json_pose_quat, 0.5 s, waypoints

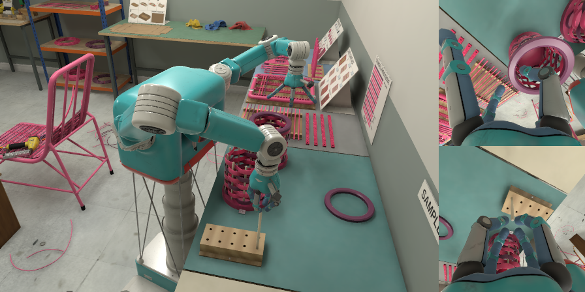R 462 -233 223, 0 0 -100, -99 10 0, 18, tips 0 -16 123, 16 0 123, 0 16 123, -16 0 123. L 352 348 281, 1 -1 -100, 28 -96 1, 39, tips 0 26 123, 95 0 110, 0 -26 123, -95 0 109. Base. Camera 679 -919 880, -39 74 -54, 88 47 2
{"right": {"position": [0.462, -0.233, 0.223], "rotation": [0.002, -0.671, 0.742, 0.000], "gripper": 0.018, "thumb": [0.000, -0.016, 0.123], "index": [0.016, 0.000, 0.123], "middle": [0.000, 0.016, 0.123], "ring": [-0.016, 0.000, 0.123]}, "left": {"position": [0.352, 0.348, 0.281], "rotation": [0.003, 0.990, 0.141, 0.003], "gripper": 0.039, "thumb": [0.000, 0.026, 0.123], "index": [0.095, 0.000, 0.110], "middle": [0.000, -0.026, 0.123], "ring": [-0.095, 0.000, 0.109]}, "base": [0.000, 0.000, 0.000]}

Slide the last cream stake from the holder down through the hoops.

{"right": {"position": [0.461, -0.234, 0.199], "gripper": 0.014, "thumb": [0.000, -0.012, 0.123], "index": [0.012, 0.000, 0.123], "middle": [0.000, 0.012, 0.123], "ring": [-0.012, 0.000, 0.123]}, "left": {"gripper": 0.040, "thumb": [0.000, 0.027, 0.124], "index": [0.097, 0.000, 0.108], "ring": [-0.097, 0.000, 0.107]}}
